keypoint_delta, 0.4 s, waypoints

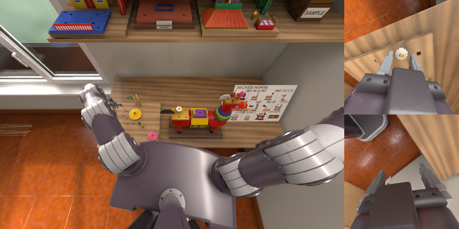R 464 750 137, 1 100 1, 51 -2 86, 94. L -470 893 498, -1 100 0, 50 0 87, 46. Base. Camera 962, 0 89 46, 100 0 0

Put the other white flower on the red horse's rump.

R500500500499500500499500500 L501520499500500501500500501 B500500500
